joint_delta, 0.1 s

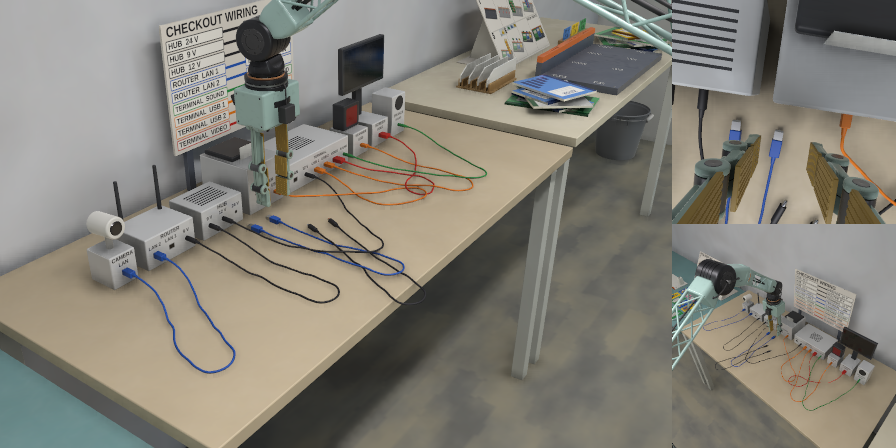R joints -12 60 69 -1 51 10, 989 195 875, 0 -1 -100, 3 -100 1, 54. Torso joints 162. Base. Camera -14 1279 1567, 54 -70 -47, -80 -60 -1

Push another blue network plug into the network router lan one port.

R476501499506498516500 B500500500
